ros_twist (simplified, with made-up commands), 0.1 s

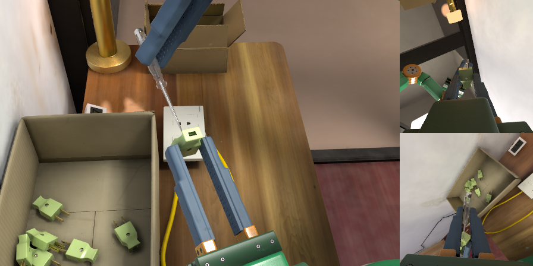R 445 -150 306, 56 27 -79, -63 -48 -61, 12. L 410 -46 262, 32 -89 32, 91 38 16, 25. Camera 423 257 642, -4 -66 -75, -100 5 1

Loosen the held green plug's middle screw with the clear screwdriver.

right_twist: {linear: {x: 0.000, y: 0.000, z: 0.000}, angular: {x: 0.00, y: 0.00, z: 0.00}}
right_gripper: {position: 0.000}
left_twist: {linear: {x: 0.000, y: 0.000, z: 0.000}, angular: {x: 0.71, y: -1.90, z: 0.71}}
left_gripper: {position: 0.000}
